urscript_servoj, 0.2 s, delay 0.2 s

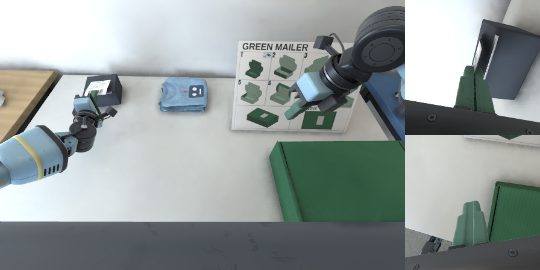R joints 96 55 -72 117 86 -82 40, 462 -210 1024, 16 25 -95, 35 -92 -18, 0. L joints 67 46 -79 74 -43 -44 30, 685 391 878, 98 18 -11, -11 -1 -99, 0. Torso joints 468. Base. Head 0 54. Camera 146 0 1377, 58 0 -81, 0 -100 0
servoj([1.6733, 0.9683, -1.2558, 2.0366, 1.5046, -1.4382, 0.7027]) # right
rq_move(255) # right
servoj([1.1674, 0.7984, -1.3722, 1.2948, -0.7437, -0.7671, 0.5304]) # left
rq_move(255) # left
set_torso([0.468])
set_base([0.000, 0.000, 0.0000])
set_head([0.0010, 0.9469])

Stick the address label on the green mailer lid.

servoj([1.1710, 0.8279, -1.3695, 1.3538, -0.7040, -0.7831, 0.4882]) # left
set_head([0.0009, 0.9441])
